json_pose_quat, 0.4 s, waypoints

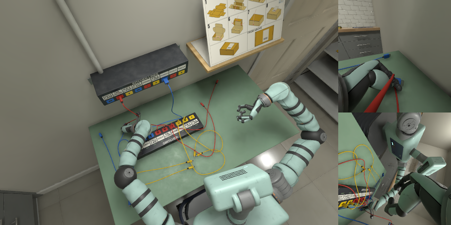R 457 -249 1077, 56 67 -50, -77 64 0, 13, tips 14 21 91, 14 58 92, 5 36 62. L 764 264 839, 67 -3 -74, -1 -100 4, 0, tips 5 -46 99, 15 -21 94, 2 -60 112. Base. Camera 249 180 1806, 43 -18 -88, -43 -90 -3
{"right": {"position": [0.457, -0.249, 1.077], "rotation": [0.453, -0.365, 0.785, 0.213], "gripper": 0.013, "thumb": [0.014, 0.021, 0.091], "index": [0.014, 0.058, 0.092], "middle": [0.005, 0.036, 0.062]}, "left": {"position": [0.764, 0.264, 0.839], "rotation": [0.018, 0.932, 0.002, 0.362], "gripper": 0.000, "thumb": [0.005, -0.046, 0.099], "index": [0.015, -0.021, 0.094], "middle": [0.002, -0.060, 0.112]}, "base": [0.000, 0.000, 0.000]}

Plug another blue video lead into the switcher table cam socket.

{"right": {"thumb": [0.014, 0.022, 0.091], "middle": [0.005, 0.037, 0.062]}, "left": {"position": [0.765, 0.264, 0.838], "rotation": [0.016, 0.932, 0.002, 0.362], "gripper": 0.044, "thumb": [0.013, -0.008, 0.104], "index": [0.018, -0.069, 0.104], "middle": [0.004, -0.067, 0.104]}}
